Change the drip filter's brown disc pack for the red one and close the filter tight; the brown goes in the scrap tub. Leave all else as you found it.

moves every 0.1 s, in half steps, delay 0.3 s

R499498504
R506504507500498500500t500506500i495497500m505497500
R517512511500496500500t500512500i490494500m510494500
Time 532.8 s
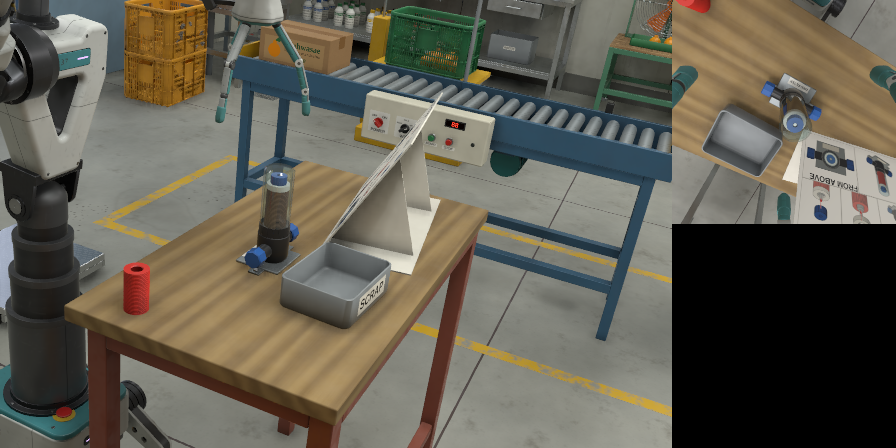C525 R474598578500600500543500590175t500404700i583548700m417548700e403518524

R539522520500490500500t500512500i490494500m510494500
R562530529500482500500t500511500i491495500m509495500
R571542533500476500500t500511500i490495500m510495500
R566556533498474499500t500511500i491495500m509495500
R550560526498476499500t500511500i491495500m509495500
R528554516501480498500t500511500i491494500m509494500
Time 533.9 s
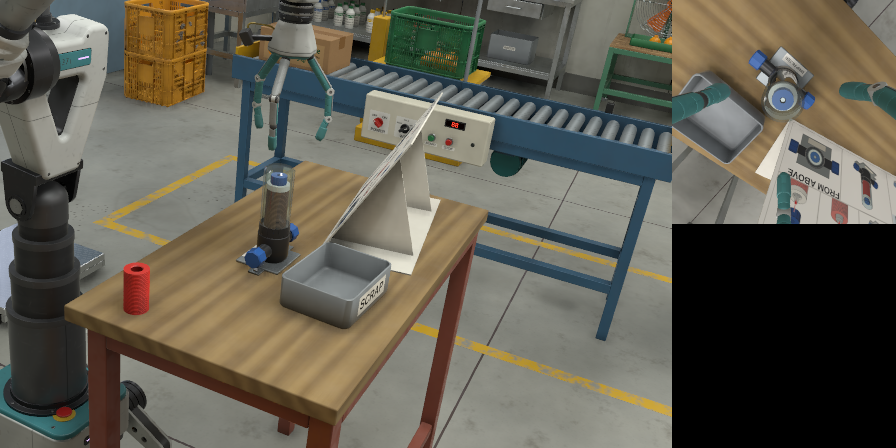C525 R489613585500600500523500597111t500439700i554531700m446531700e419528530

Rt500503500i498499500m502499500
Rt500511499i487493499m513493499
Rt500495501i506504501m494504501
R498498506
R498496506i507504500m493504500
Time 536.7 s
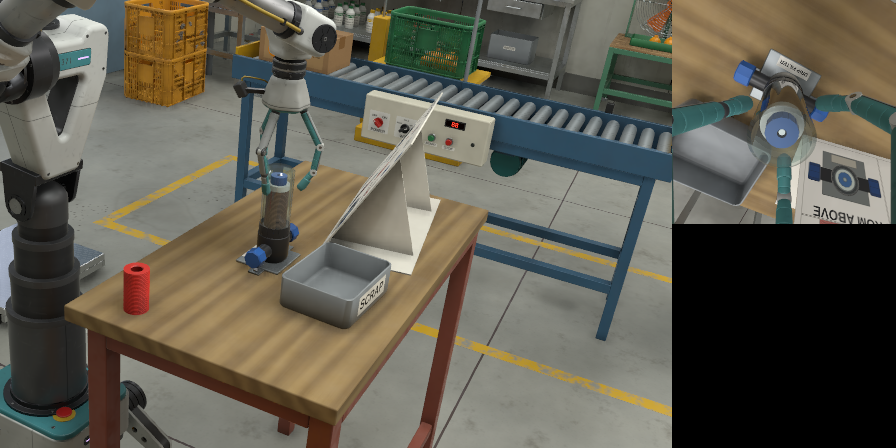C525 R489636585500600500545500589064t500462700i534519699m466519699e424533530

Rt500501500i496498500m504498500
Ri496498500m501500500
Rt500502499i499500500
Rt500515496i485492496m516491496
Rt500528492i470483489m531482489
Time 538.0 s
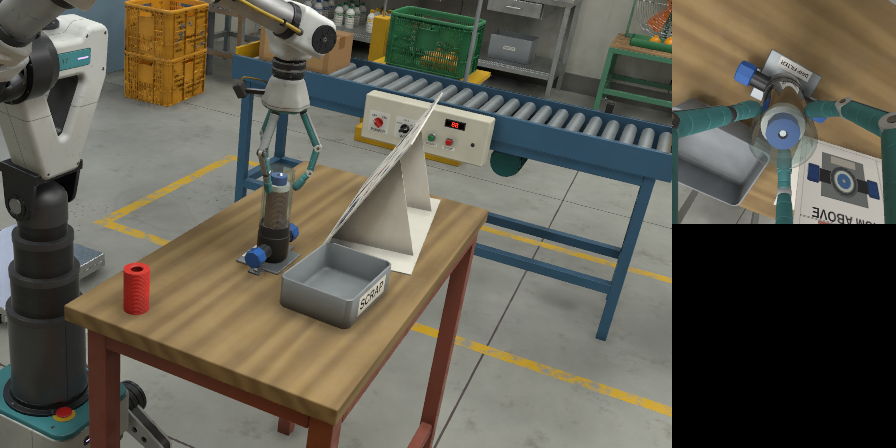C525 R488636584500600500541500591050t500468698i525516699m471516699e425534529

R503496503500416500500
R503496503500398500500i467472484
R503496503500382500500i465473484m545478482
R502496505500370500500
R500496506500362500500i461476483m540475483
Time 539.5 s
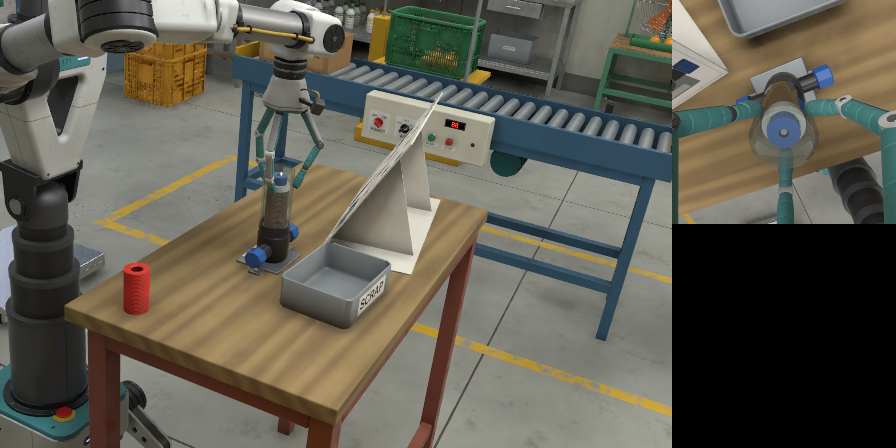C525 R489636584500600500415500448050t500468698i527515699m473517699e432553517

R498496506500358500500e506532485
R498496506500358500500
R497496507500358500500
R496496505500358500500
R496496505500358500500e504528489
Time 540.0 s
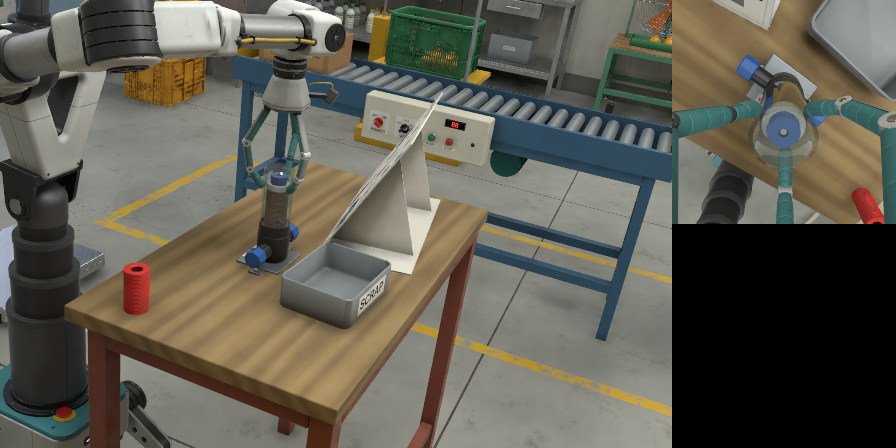C525 R489636584500600500498500400050t500468698i527515699m473517699e434560515

R496496505500358500500
R496496505499358502500
R496496505499368502500
R497496503499382502500m539471482
R497496503500406500500e502516494
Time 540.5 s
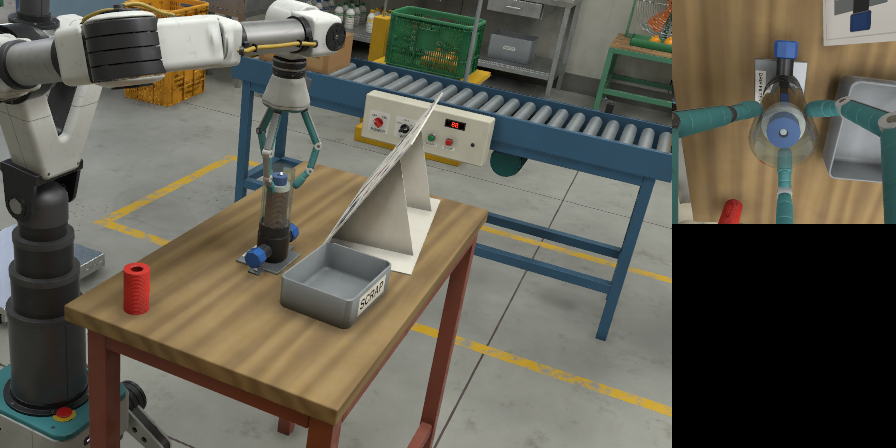C525 R489635584501600500578499438050t500469698i526516699m472517699e435565514

R497496503500432500500
R497498503500456500500
hold
Ri462475482m540473482
hold
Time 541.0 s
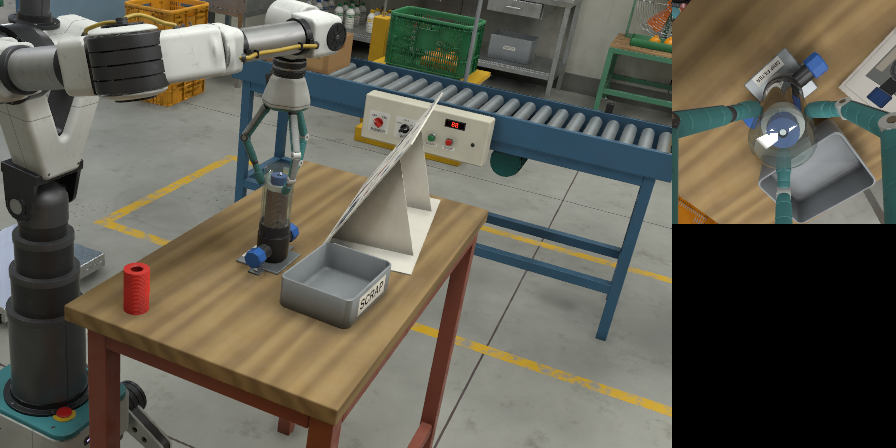C525 R489635585500600500600500499050t500468698i525516699m471516699e436568513

hold
Rt500525494i471480489m531479489
R499496502500504500500t500508498i490493497m511493497
R499496502500514500500t500499500i500501500m499500500
R499498502500530500500t500499500i501501500m499500500
R499498504500556500500t500499500i501501500m498500500
R499498504500584500500t500498500i501501500m498500500e496486500
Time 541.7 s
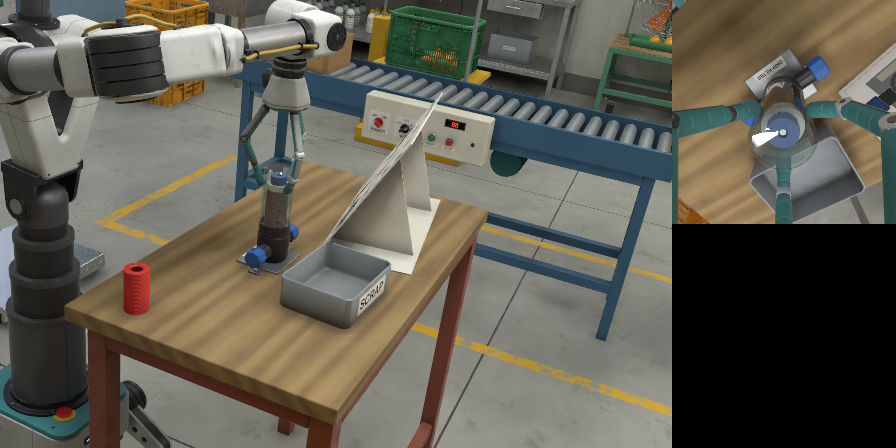C525 R489635585500600500600500500052t500468699i526516699m471517699e436568513

R499498502500608500500t500497500i501501500m498500500
R497498501500626500500t500498500i501501500
R497498501500634500500i501501500
R499500502500640500500i502501500e494478504
R499498502500640500500
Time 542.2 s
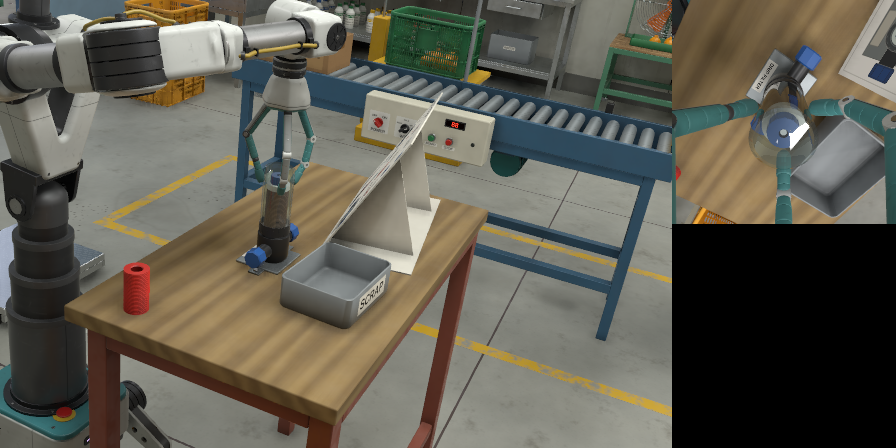C525 R489635585500600500587500451058t500464699i529518699m468518699e435566513

R499498504500640500500i502501500
R499498504500640500500m500501500e490470504
R499498504500640500500t500499501i501500500
R499498502500642500500
R499498502500640500500i501500500
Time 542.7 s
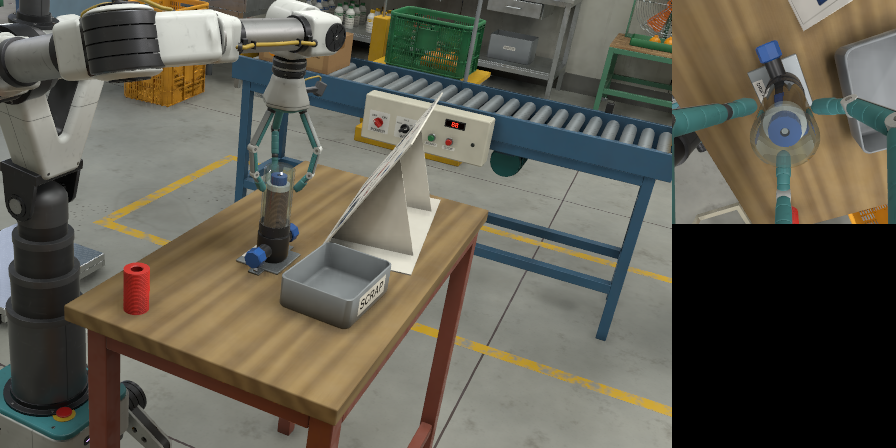C525 R489635584500600500506500400061t500464699i531519699m467518699e434560514

R499498502500640500500
R499500502500640500500e492468514
R499498504500642500500
R499498502500642500500
R499498502500640500500
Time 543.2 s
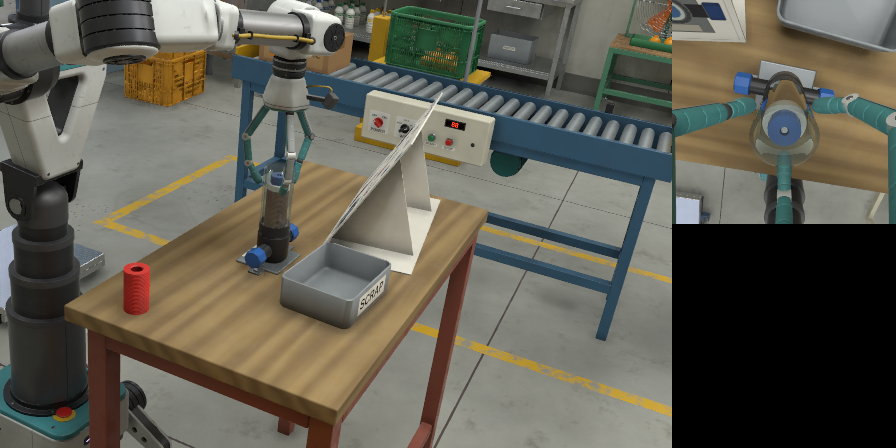C525 R489636584500600500419500442062t500463700i532519699m468519699e432554516

R499498502500640500500
R499498502500640500500e489464522
R499498504500640500500
R499498504500640500500
R499498502500638500500
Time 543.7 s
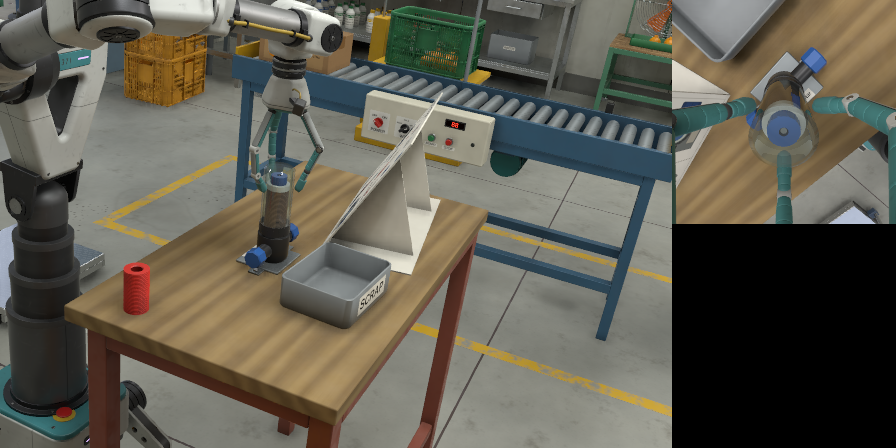C525 R489636584500600500408500538062t500463700i532519699m468519699e429546519

R499498502500630500500
R499498502500614500500
R499498504500590500500e491474522
R499498502500564500500
R499498502500538500500
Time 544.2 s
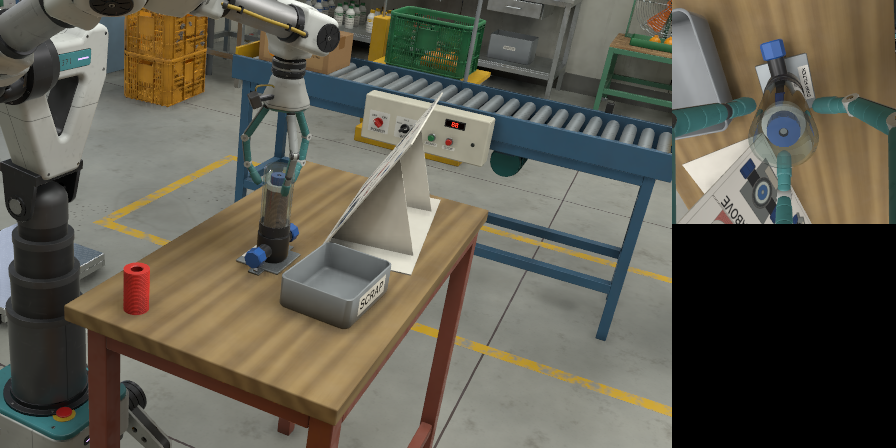C525 R489636584501600500480500598062t500463700i532519699m468519699e426539525

hold
hold
hold
hold
R499498504500498500500t500505500i496497500m504497500
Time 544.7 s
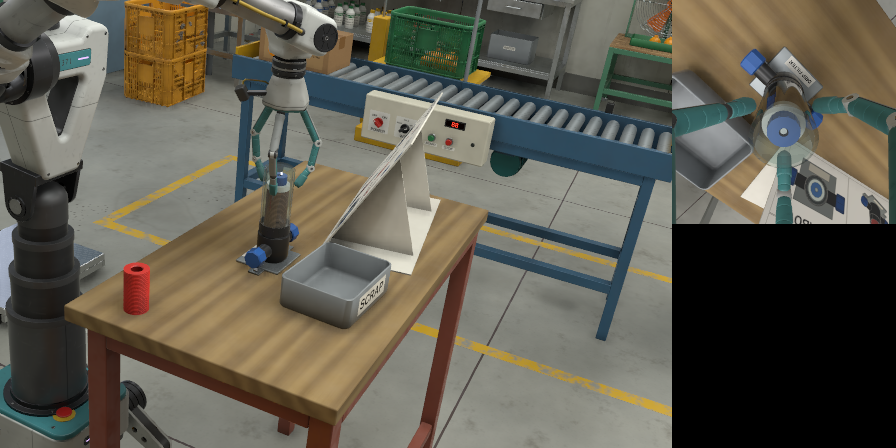C525 R489636584500600500517500598062t500463700i532519699m468519699e425536527

R499498504500494500500
R499498504500488500500t500505500m504498500
R499498504500480500500t500501500i496498500m500501500
R499498504500460500500
R499498504500440500500t500507499i494496499m508495499
R501498503500414500500t500521494i479487493m524486493
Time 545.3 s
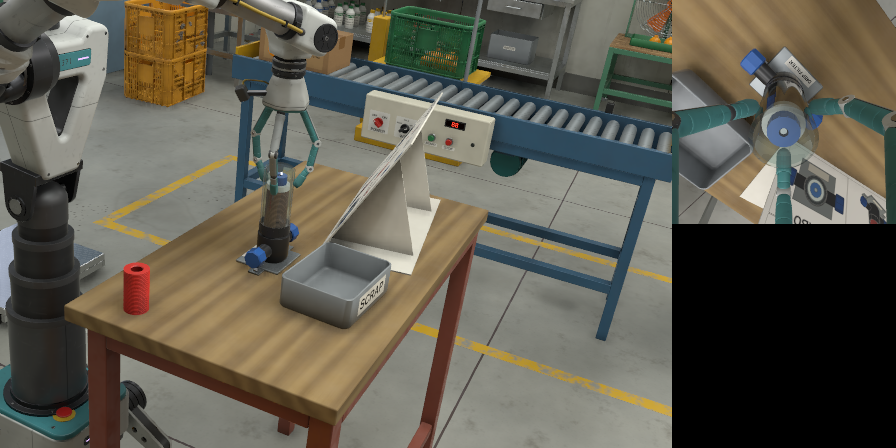C525 R489636584500600500514500599055t500466700i529517699m470517700e425536526

R501498503500392500500t500533489i465478486m538478486
R501498503500376500500t500535488i461476483m541476483
R500498504500366500500m539474483e515538478
R498496506498360499500m539473483
R498496506498358499500i461475483
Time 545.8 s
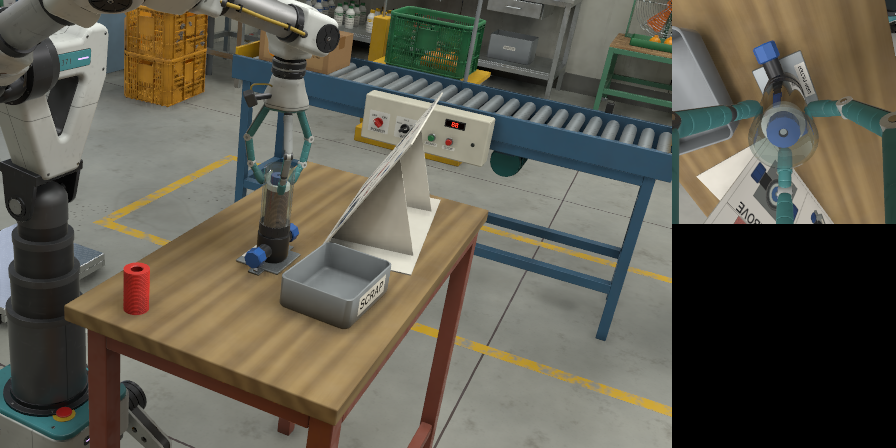C525 R489636584500600501461500592050t500469699i527516699m473518699e428542522

R498496506498358499500
R498496506500358500500
R498496506500358500500
R498496506500358500500e510534485
R498496506500358500500
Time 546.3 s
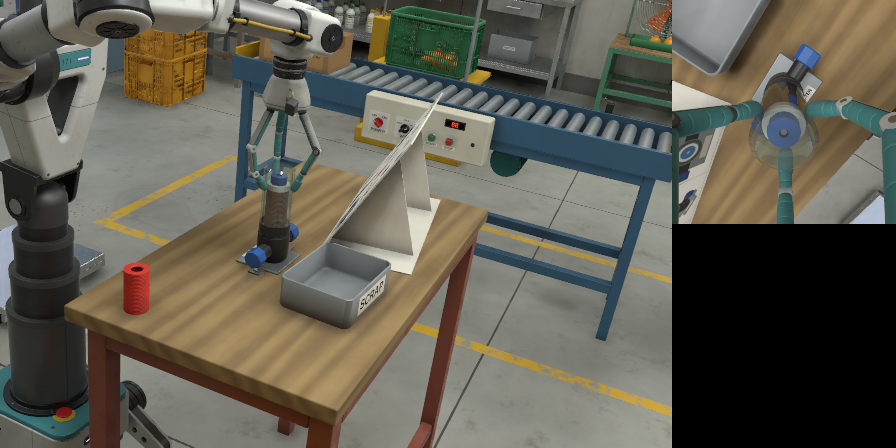C525 R489636584500600500401500516050t500469698i526516699m473518699e431550518

R496496505501358498500m538472483
R496496505501358498500
R497496503500358500500
R497496503500358500500e508532490
R497498503500358500500
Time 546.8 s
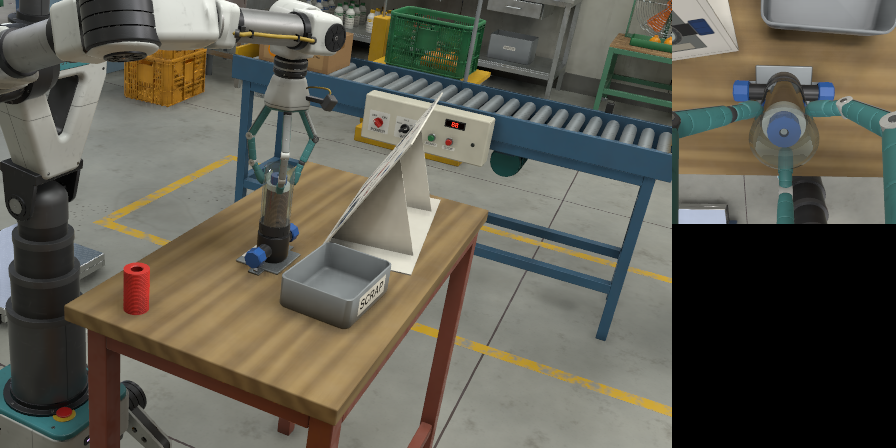C525 R489635584500600500434500425050t500469698i526516699m473518699e433557515

R497496503500358500500
R497496503500358500500t500533490i462475484e506526491
R497496503500358500500
R497496503500358500500
R497498501500358500500
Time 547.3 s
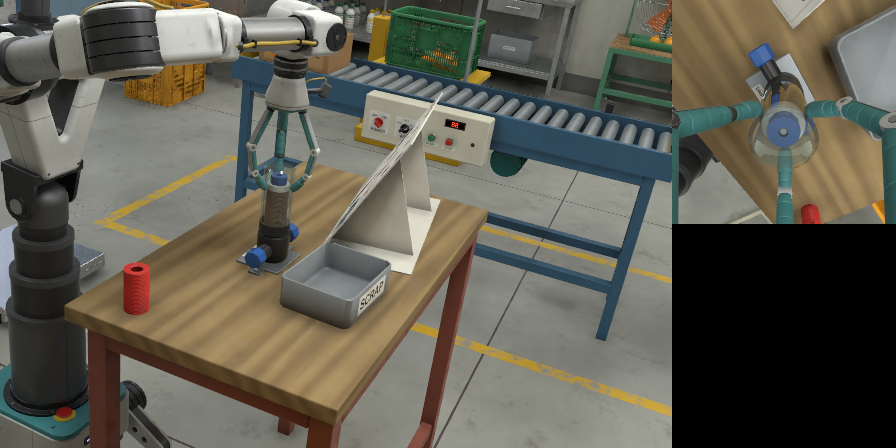C525 R489635584500600500530500405050t500469698i526516699m472517699e435563514

R497496501500360500500
R497496501500374500500e504518495
R497498501500392500500i463474484m538472483
R499498502500420500500
R499498502499444502500
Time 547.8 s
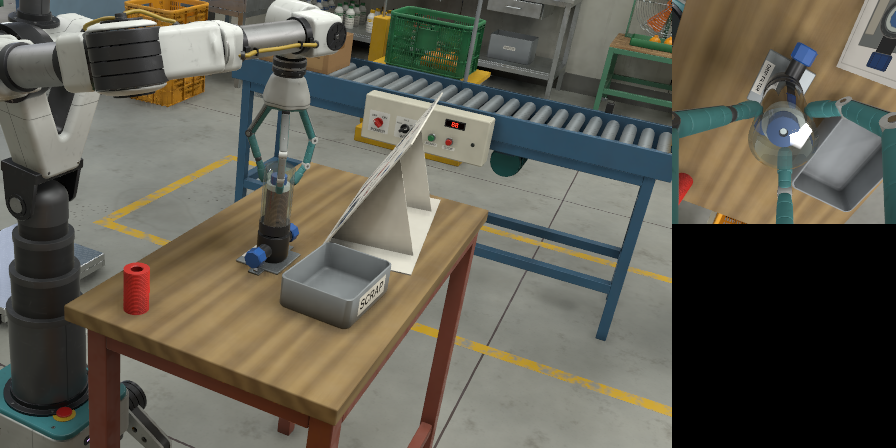C525 R489635584500600500597500475050t500469699i526516699m472517699e436568513

R499498502499468502500
hold
R499498502500494500500
hold
hold
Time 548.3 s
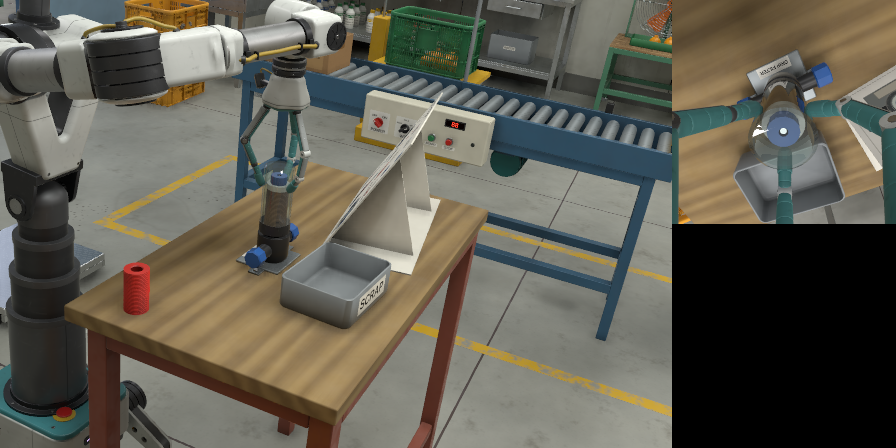C525 R489635584500600500597500523050t500468699i526516699m472517699e436570513

Ri463474483m538471483
Rt500517496i481486494m520485494
R499498502500504500500t500501500i500500501m500500501
R499498502500510500500t500499500i501501500m499500500
R497498501500520500500t500499500i501501500m499501500
R499498502500542500500t500499499i501501499m498500499
R499498504499568502500t500498500i501501500m498501500
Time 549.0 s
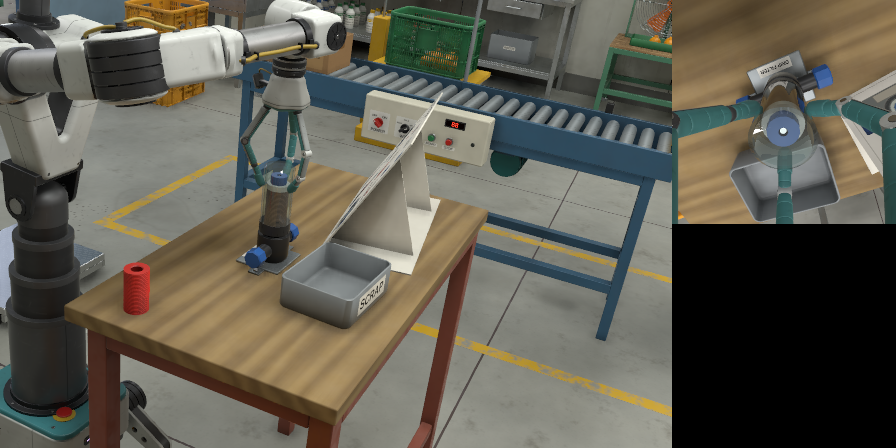C525 R489635584500600500598500522054t500466699i528517699m471518700e436570513

R499498504499596502500t500498500m498501500
R499498504500616500500i500501500
R499498504500628500500i501501500m499500500e494476504
R499498502500632500500t500499500i502501500
R499498504500634500500m499500500
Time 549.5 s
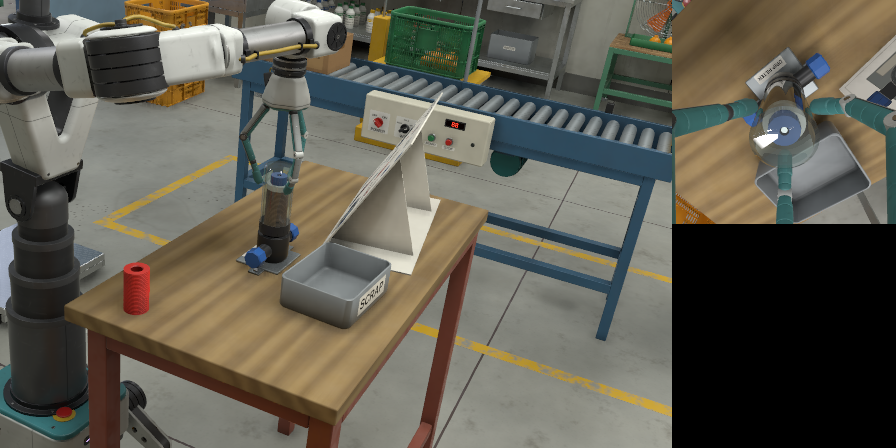C525 R489635584500600500596500472059t500464699i530518699m469519699e436568513

R499500504500634500500m499500500
R499498504500634500500t500499501e492476503
R499498502500634500500
R499498502498636499500
R499498502498636499500
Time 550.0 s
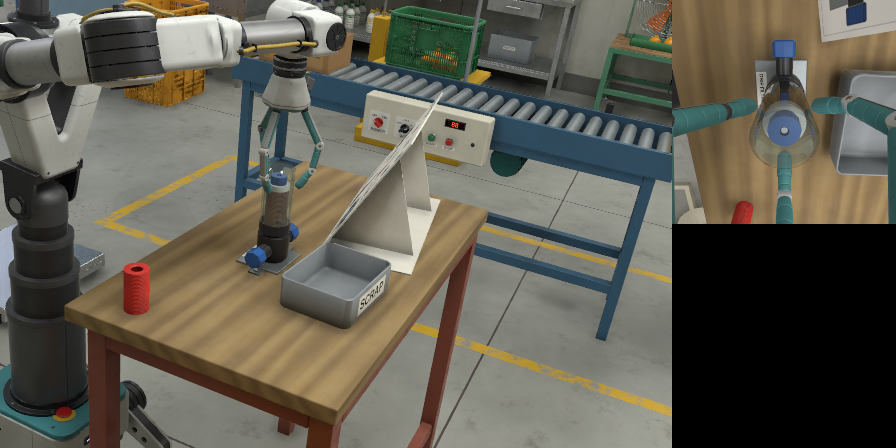C525 R489635584500600500541500409061t500463699i532519699m468519699e434563514

R499498504500636500500
R499496504500634500500e492470510
R499498502500634500500
R499496502500634500500
R499498504500636500500
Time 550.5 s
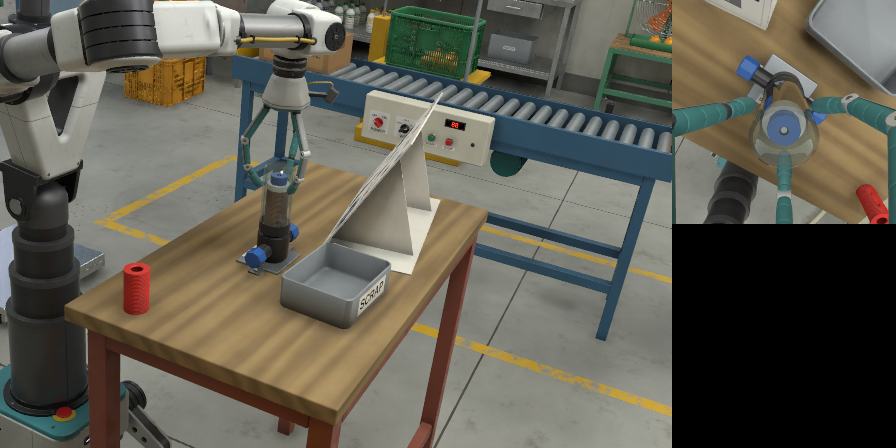C525 R489635584500600500448500415062t500462700i532519699m468519699e433557515

R499498502500636500500
R499498504500636500500e490466515
R499498502500634500500
R499498504500634500500
R499498502500634500500
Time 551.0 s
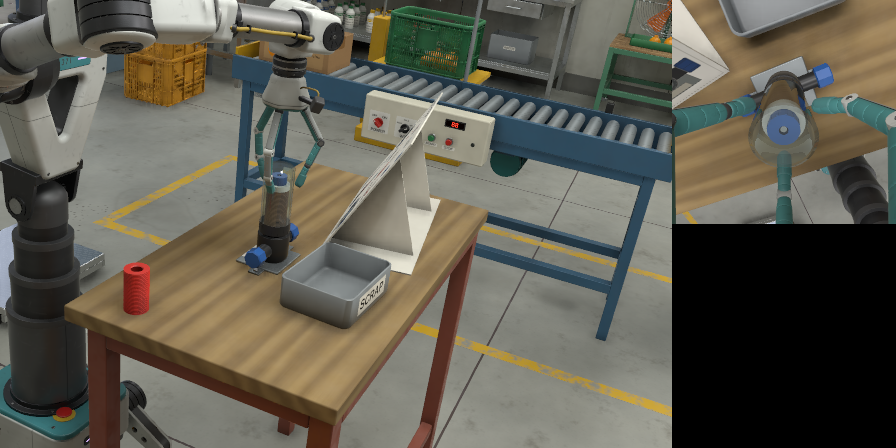C525 R489635584500600500400500495062t500462700i532519699m468519699e430550518

R499498502500636500500
R499498502500636500500e488462525
R499498504500630500500
R499498504500620500500
R499498504500600500500
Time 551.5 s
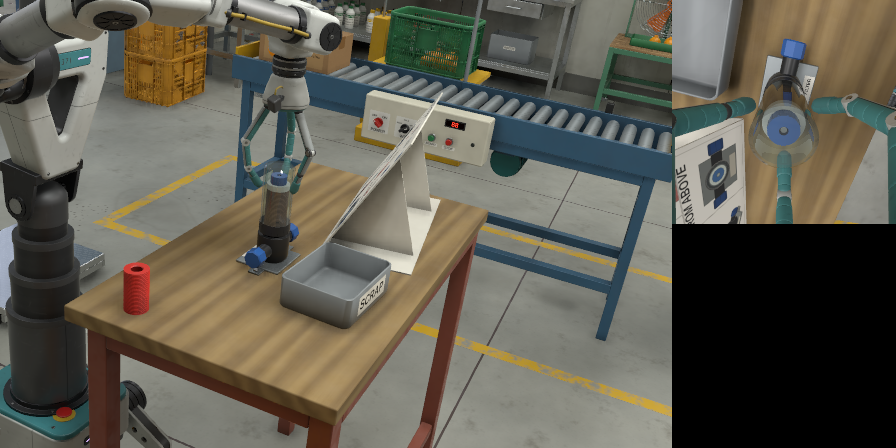C525 R489635584500600500440500580062t500462700i532519699m468519699e428543522

R499498502500576500500
R499498502500550500500
hold
hold
hold
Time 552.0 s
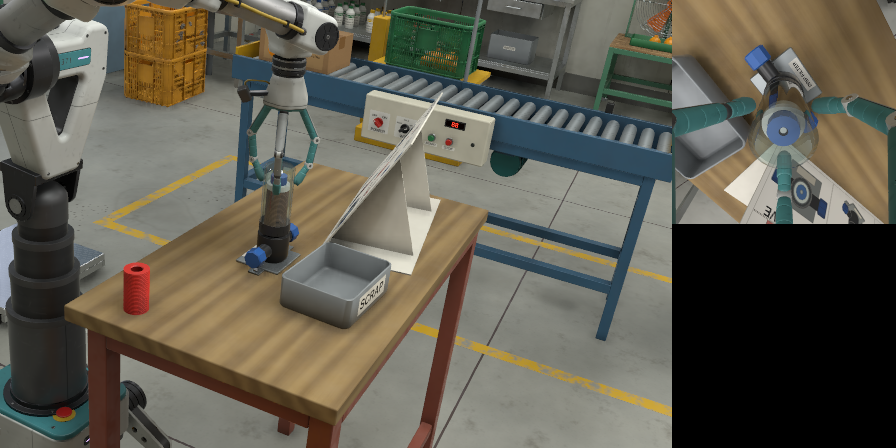C525 R489635584500600500510500599062t500462700i532519699m468519699e425537526

hold
R499498504500498500500t500503500i498499500m502499500
R499498504500496500500t500505500i496498500m504497500
R499498502500490500500t500505500
R499498502500480500500t500505500i496498500m504497500
R499498502500460500500t500500499i496497500m499500500
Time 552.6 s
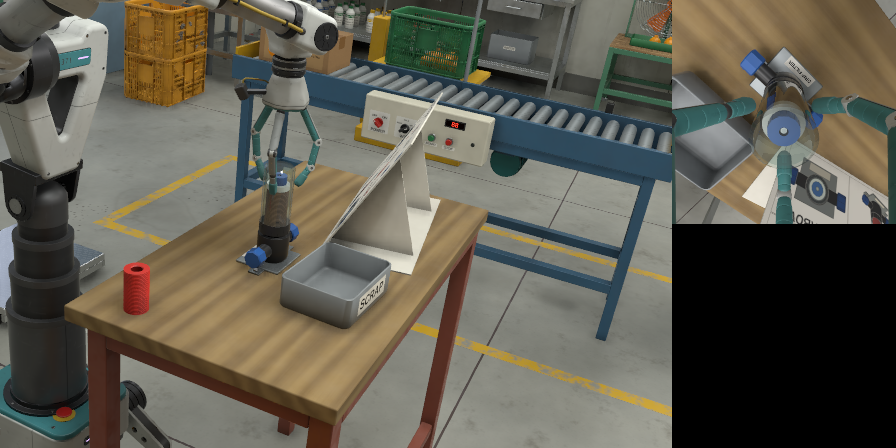C525 R489635584500600500517500599059t500464700i531518699m468519699e425536526

R500498504500440500500t500506499i493495499m508496499
R501498503500414500500t500520495i479486494m524487493
R501498503500392500500t500532490i465478486m539479485
R499498504498374499500t500535489i460477483m541477483e513536477
R499498504498366499500t500533489m540475483
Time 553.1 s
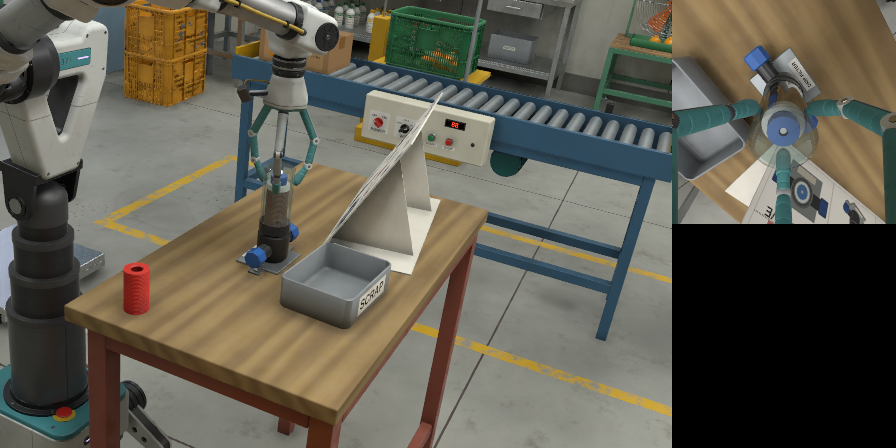C525 R489635584500600500492500600053t500467699i527516699m471516700e427539524

R498496506498360499500i459477483
R499496504500358500500
R499496504500358500500i460476483e513540479
R498496506500358500500
R498496506500358500500
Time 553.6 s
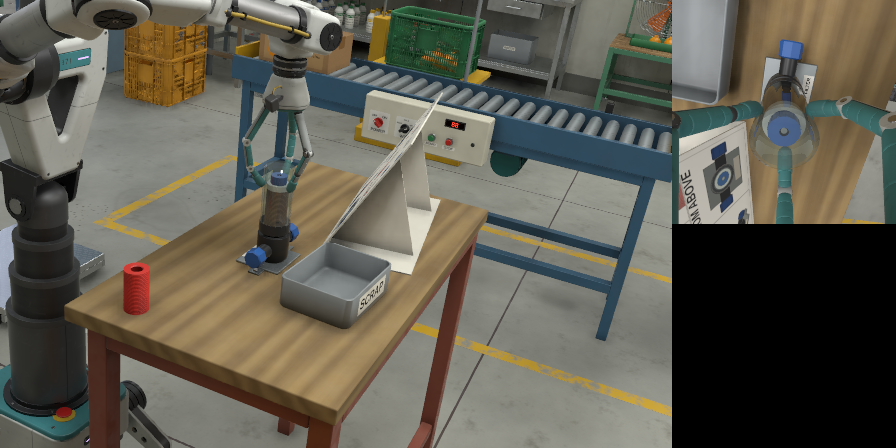C525 R489635584500600500416500555050t500469698i527516699m472517699e430547519

R498496506500358500500e510532487
R496496505501358498500
R496496505501358498500
R497496503501358498500
R497496503500358500500
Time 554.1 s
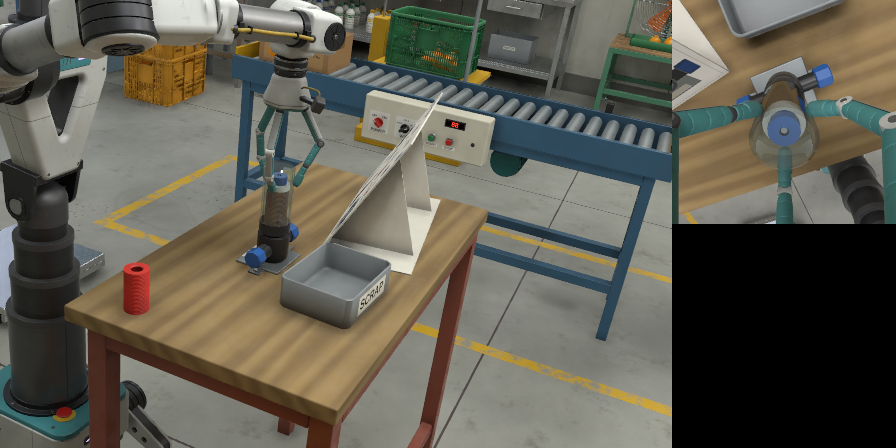C525 R489635584499600500410500457050t500469698i527516699m472517699e432554516

R497496503500358500500t500532490i460477483m539474483e506528490
R497496503500358500500
R497496503500358500500
R497496503500358500500
R497496501500356500500
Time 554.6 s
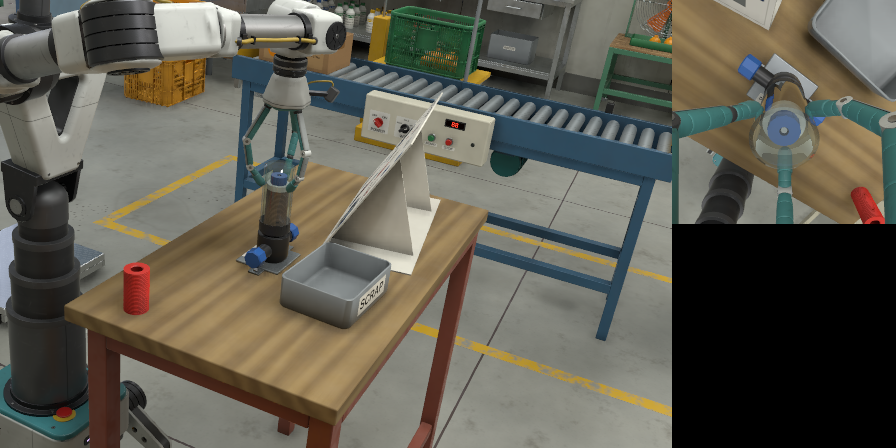C525 R489635584500600500489500401050t500469698i527516699m472517699e434561514

R497496501500356500500e507528494
R497496501500358500500
R497496501500360500500
R499496502500374500500e503516497
R499496502500392500500
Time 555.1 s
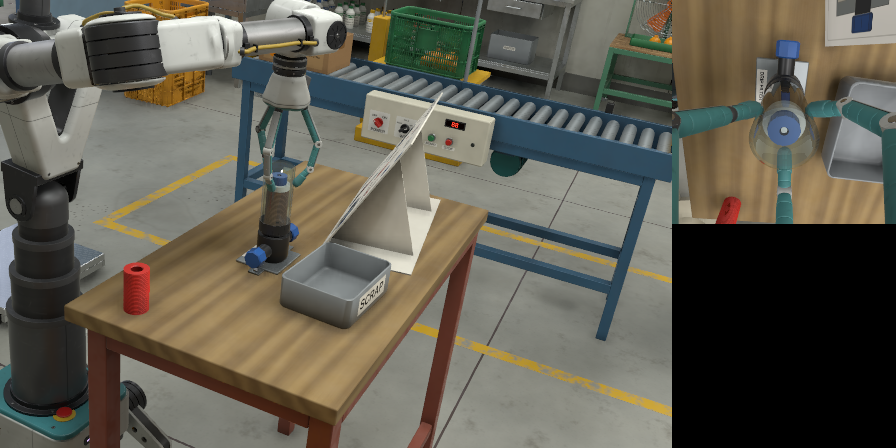C525 R489635584500600500580500439050t500469698i526517699m472517699e435566513

R499496502500420500500
R499498502500444500500
R499498502499468502500
hold
hold
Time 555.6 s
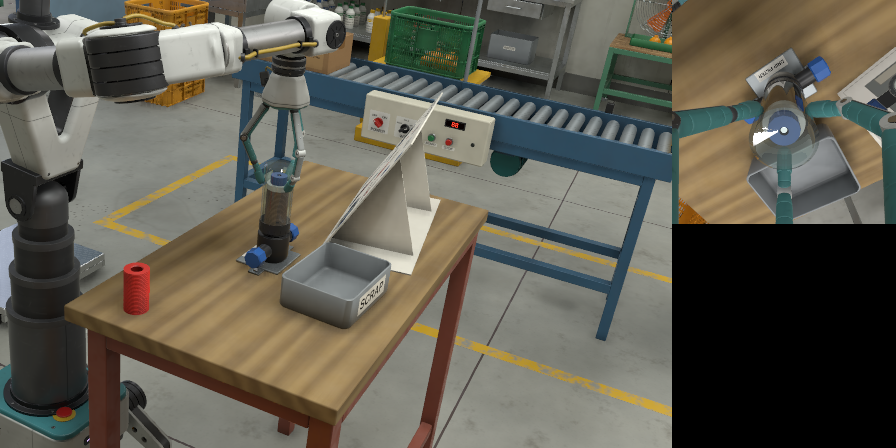C525 R489635584501600500598499518050t500469698i526516699m472517699e436569513

R499498502500498500500
hold
hold
R499498502500502500500t500516496i479487493m521486493
R499498502500506500500t500500501i500500501m500500501
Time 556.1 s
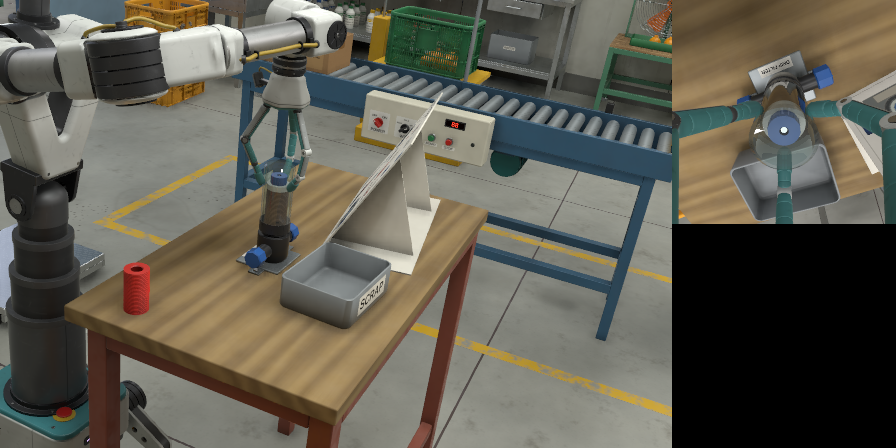C525 R489635584500600500597500524050t500469698i526517699m472517699e436569513

R499498502500516500500t500499500i501501500m499500500
R499498502499528502500t500499500i501501500m499501500
R499498502499556502500t500499499i500501499m498500499
R499498504500582500500t500498500i501501500m498501500
R499498504500608500500t500498500i501502500m498501500
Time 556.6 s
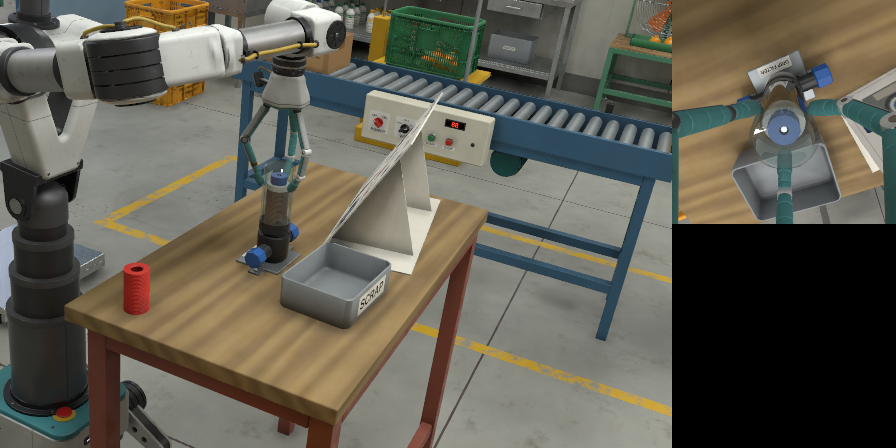C525 R489634584500600500599500517055t500466699i529517699m470518699e436569513

R499498504500622500500e494482500
R499498504500630500500t500499500i502501500
R500498504500634500500t500499500m499500500
R499498504500634500500t500498500
R499498502500634500500e494478504
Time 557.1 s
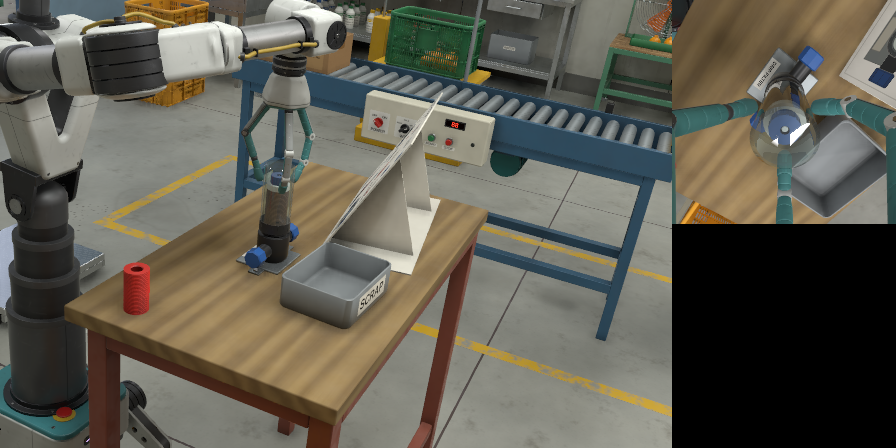C525 R489634584500600500589500455060t500464699i531519699m468519699e435566513

R499498502500634500500
R499498504500636500500t500500501i501500500
R499498504500636500500t500500501e493472508
R499498504500636500500
R499498502500634500500
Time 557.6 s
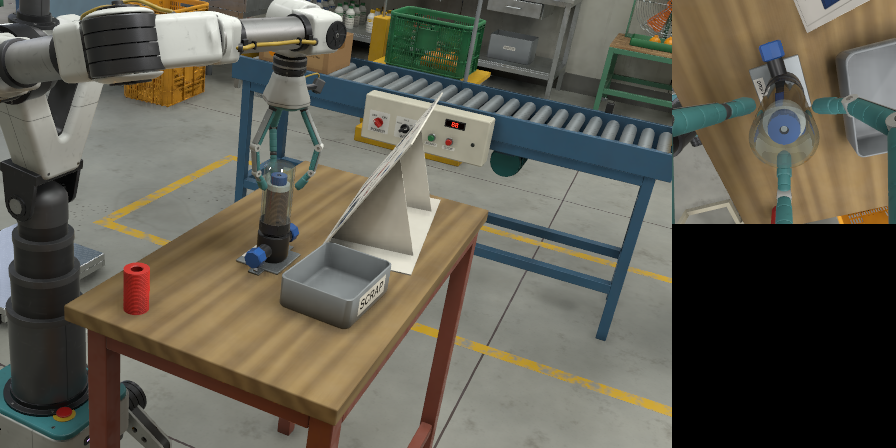C525 R489634584500600500514500401062t500462699i532519699m468519699e434561514

R499498502500634500500
R499498502500634500500
R499498504500636500500e492468514
R499498504500636500500
R499496502500636500500
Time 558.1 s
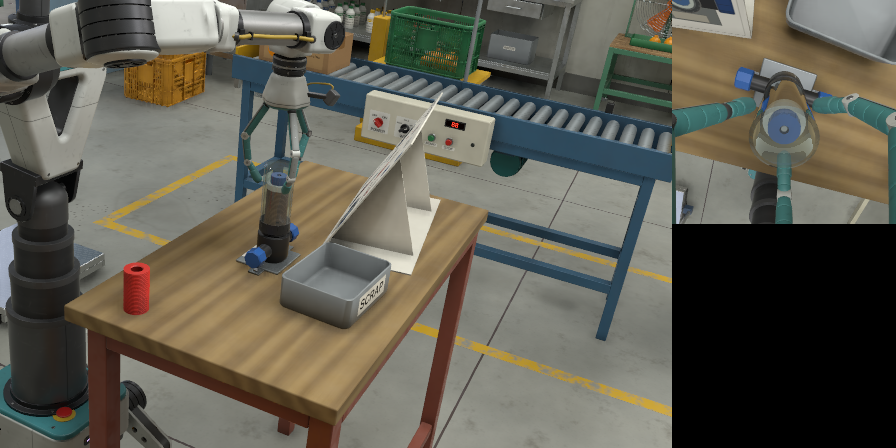C525 R489634584500600501426501433062t500462700i533519699m468519699e432556516

R499498502500634500500
R499498502499634502500
R499498504500634500500e488464519
R499498504500636500500
R499498504500636500500
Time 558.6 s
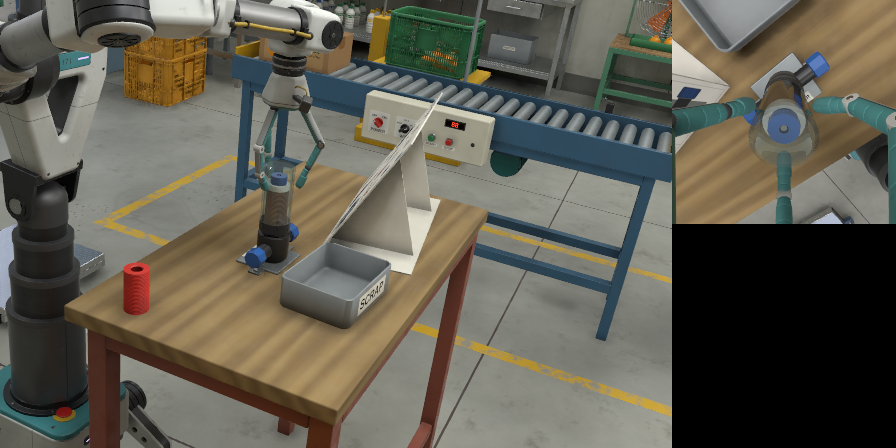C525 R489634584500600500403500524062t500462700i533519699m468519699e430548518

R499498502500634500500
R499498502500624500500
R499498502500612500500
R499498504500588500500e492474520
R499498504500564500500
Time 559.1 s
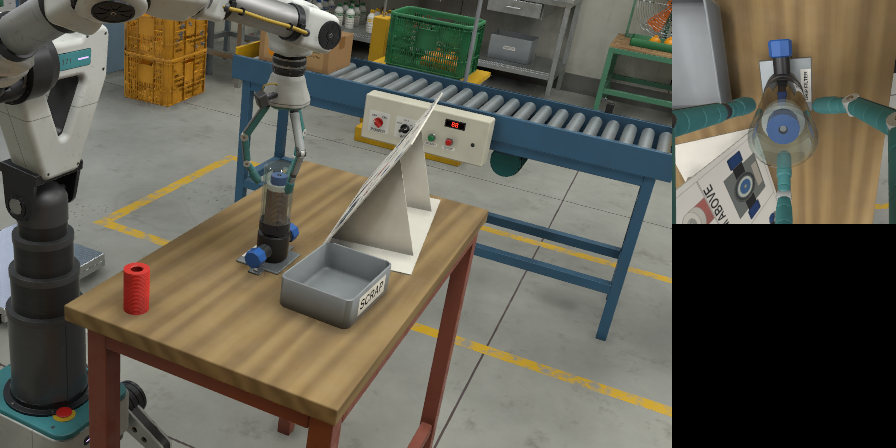C525 R489634584500600500473500596062t500462700i533519699m468519699e427541523

R499498502500538500500
hold
hold
hold
hold
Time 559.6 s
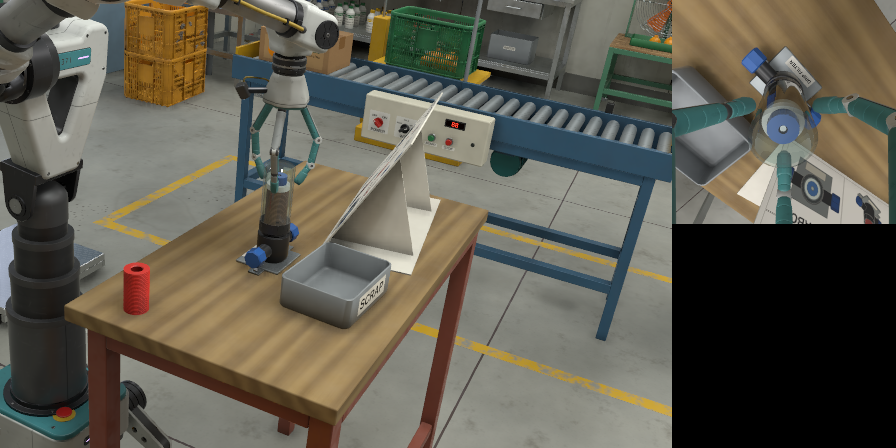C525 R489634584500600500517500599062t500462700i533519699m468519699e425536526

R499498504500498500500t500503500i498498500m502499500
R499498504500494500500t500505500i496497500m504498500
R499498504500488500500t500505500
R499498502500480500500t500505500i496498500m504498500
R499498502500460500500t500500499i496498500m499500500
R501498503500440500500t500501499i500499500m501500500
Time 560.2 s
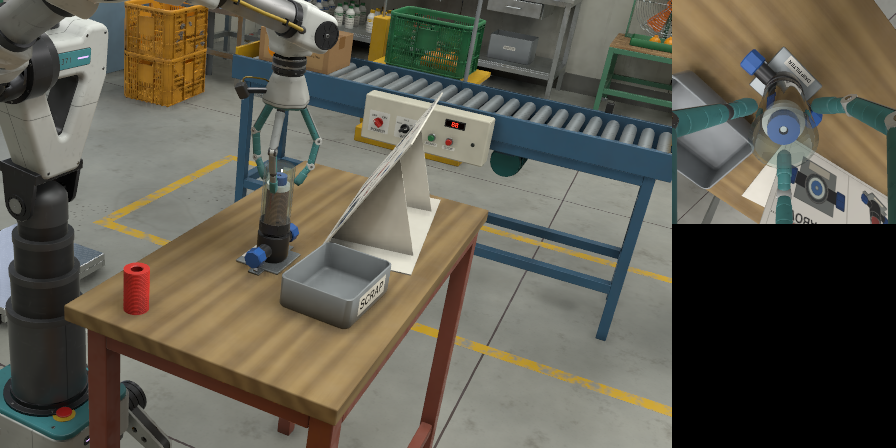C525 R489634584500600500515500599055t500466700i529517699m470518699e425537526

R500498504500414500500t500514497i485491496m516491496
R499498504498392499500t500527493i471482490m532482490
R499498504498374499500t500536488i459474482m541476483
R499498504498366499500e513538477
R499496504500360500500t500534489
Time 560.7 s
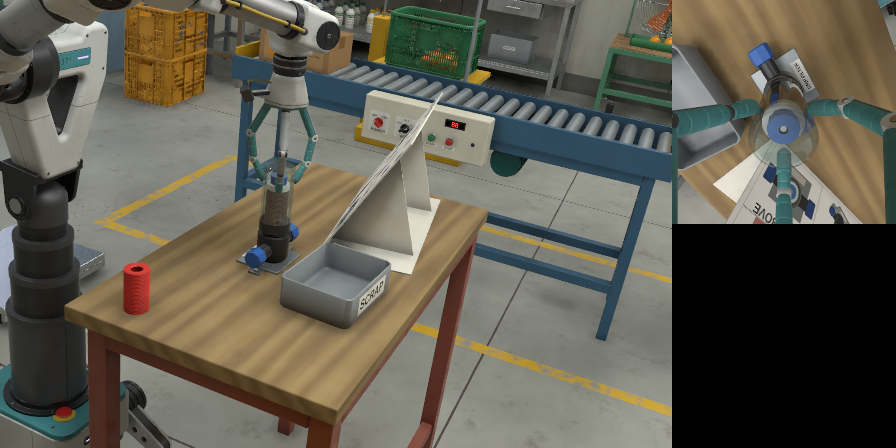C525 R489634584500600501477499597052t500467699i527517699m472516699e427541523

R499496504500358500500i461473483
R499496504500358500500i461472483
R499496504500358500500e511536483
R497496503500358500500
R497496503500358500500
